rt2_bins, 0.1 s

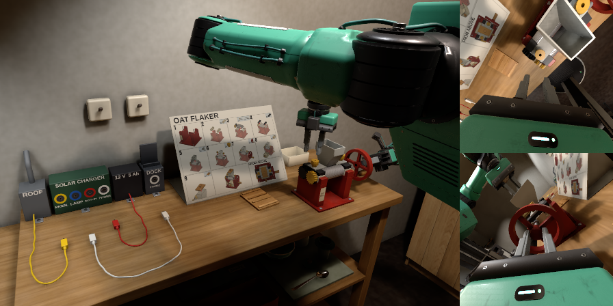R 564 -204 960, -17 98 -1, 81 14 -57, 25. L 519 40 1061, 1 -1 -100, -77 -64 0, 29. Base. Camera -281 598 1447, 86 -31 -40, -32 -95 3

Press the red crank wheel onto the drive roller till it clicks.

0 127 131 127 129 128 128 221 128 128 128 128 128 128 188 128 128 128
